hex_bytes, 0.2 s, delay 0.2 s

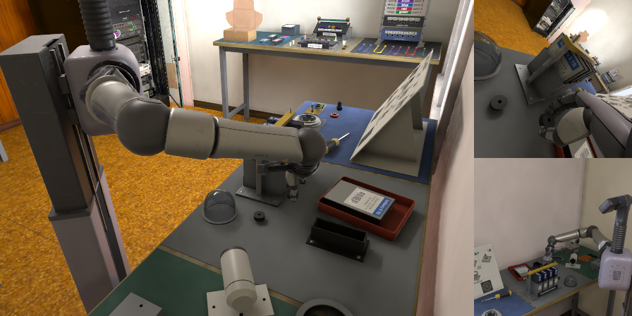R 116 482 665, 0 100 0, 7 0 100, 20, tips 12 23 104, 21 56 105, 6 55 105, -8 34 49. Base. Camera 554, -2 50 87, 100 3 0

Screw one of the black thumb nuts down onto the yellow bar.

7319B266D8037FE60CF0780080080080080080080080080080080D7F1800800800
